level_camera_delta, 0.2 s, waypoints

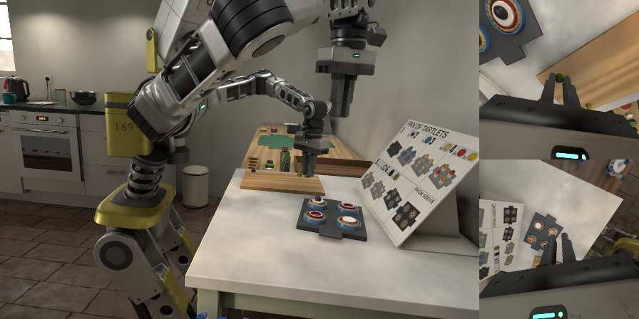R 207 49 624, 0 100 0, -90 0 -44, 12. L 244 286 978, 0 100 0, -60 0 80, 16. Base. Camera 362, 1 25 97, 100 -5 0

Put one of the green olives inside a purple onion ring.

R500500500500500500500 L524500452500504500498 B500500500
